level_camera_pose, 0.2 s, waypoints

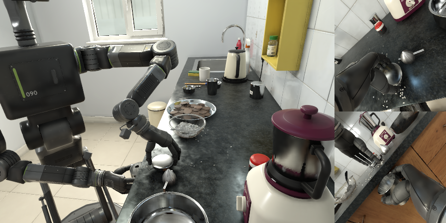R -138 556 654, 84 9 54, 54 0 -84, 68, tips 15 6 124, 21 88 125, 4 89 125, -12 90 122, -28 89 109. L -45 476 608, 2 100 0, -100 2 6, 72, tips 15 -2 124, 22 -89 125, 4 -89 125, -13 -82 121, -28 -84 109. Camera 1410, -3 42 91, 100 6 0
R465639414584509554554500416068t500500500i500500500m500500500r500500500l500500500 L489619402502600500400502506072t500500500i500500500m500500500r500500500l500500500

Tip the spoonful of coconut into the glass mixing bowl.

R465639413584509554554500416053t501522499i500488500m500494499r500497500 L489619402502600500400502507057t501469498i499518499m500509499r500503499
